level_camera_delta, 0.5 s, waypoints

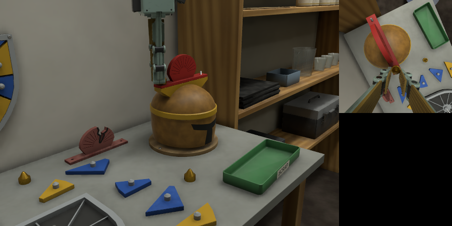R -38 181 898, 0 100 0, 21 0 -98, 26. Camera 420, -1 32 95, 100 3 0

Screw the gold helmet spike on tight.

R500500506500563500490
